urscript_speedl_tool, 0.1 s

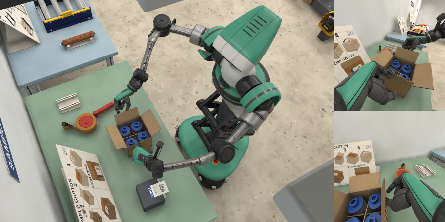R -165 1418 829, 6 74 -67, -100 1 -8, 5, tips 13 32 124, 16 60 126, 6 44 73, -10 40 64, -21 39 58. L -44 1415 640, 17 76 63, 96 2 -28, 23, tips 15 -20 124, 15 -73 126, 6 -44 74, -10 -40 66, -21 -39 60. Base. Camera 1577, 4 86 51, 100 -5 0

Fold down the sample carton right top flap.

speedl(in_tool([0.071, -0.047, 0.043, -0.02, -0.07, -0.01]), a=5) # right
rq_move(231) # right
set_thumb([0.000, 0.000, 0.000]) # right
set_index([0.000, 0.000, 0.000]) # right
set_middle([0.000, 0.000, 0.000]) # right
set_ring([0.000, 0.000, 0.000]) # right
set_little([0.000, 0.000, 0.000]) # right
speedl(in_tool([0.063, -0.064, 0.031, 0.00, -0.17, 0.00]), a=5) # left
rq_move(193) # left
set_thumb([0.000, 0.000, 0.000]) # left
set_index([0.000, 0.000, 0.000]) # left
set_middle([0.000, 0.000, 0.000]) # left
set_ring([0.000, 0.000, 0.000]) # left
set_little([0.000, 0.000, 0.000]) # left
set_base([0.000, 0.000, 0.00])
